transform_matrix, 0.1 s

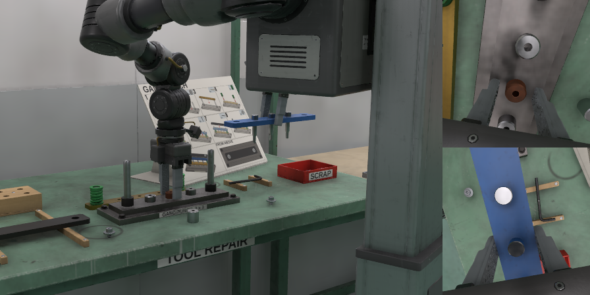R 365 -305 1047, 5 17 -98, 95 -31 0, 46. L 459 -11 901, 0 0 -100, -95 31 0, 44. Base. Camera -500 1135 1293, 57 -80 -19, -81 -58 1
right matrix: 0.302 0.952 0.054 0.365 0.937 -0.307 0.168 -0.305 0.176 0.000 -0.984 1.047; gripper: 0.046
left matrix: -0.313 -0.950 -0.002 0.459 -0.950 0.313 -0.003 -0.011 0.003 0.001 -1.000 0.901; gripper: 0.044
base: 0.000 0.000 0.000

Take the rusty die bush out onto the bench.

right matrix: 0.302 0.952 0.055 0.365 0.937 -0.307 0.168 -0.304 0.176 0.001 -0.984 1.051; gripper: 0.036
left matrix: -0.313 -0.950 -0.001 0.459 -0.950 0.313 -0.003 -0.010 0.003 0.000 -1.000 0.902; gripper: 0.004
